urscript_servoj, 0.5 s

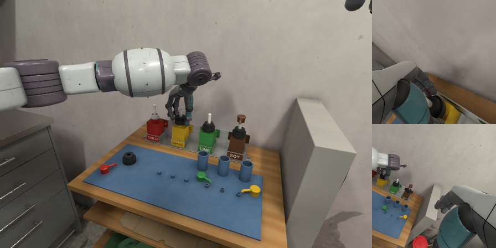R joints 131 70 -52 122 -88 108 -130, 520 -330 509, 0 0 -100, 100 0 0, 119, tips 21 -14 152, 30 130 154, 6 130 155. L joints 110 15 -82 64 48 -106 109, 923 87 124, 1 -2 -100, -40 -91 1, 56, tips 21 -20 153, 30 -96 154, 6 -96 154. Torso joints 451. Camera 255 -270 472, 80 40 -44, 46 -89 2
servoj([2.2783, 1.2158, -0.9138, 2.1279, -1.5332, 1.8834, -2.2668]) # right
rq_move(0) # right
set_thumb([0.021, -0.014, 0.152]) # right
set_index([0.030, 0.130, 0.154]) # right
set_middle([0.006, 0.130, 0.155]) # right
servoj([1.9218, 0.2636, -1.4381, 1.1241, 0.8365, -1.8547, 1.9049]) # left
rq_move(135) # left
set_thumb([0.021, -0.020, 0.153]) # left
set_index([0.030, -0.096, 0.154]) # left
set_middle([0.006, -0.096, 0.154]) # left
set_torso([0.451])

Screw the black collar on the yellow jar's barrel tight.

servoj([1.9705, 0.1390, -1.5198, 0.8781, 0.9834, -1.9703, 2.1688]) # left
rq_move(136) # left
set_index([0.029, -0.096, 0.154]) # left
set_middle([0.006, -0.097, 0.154]) # left
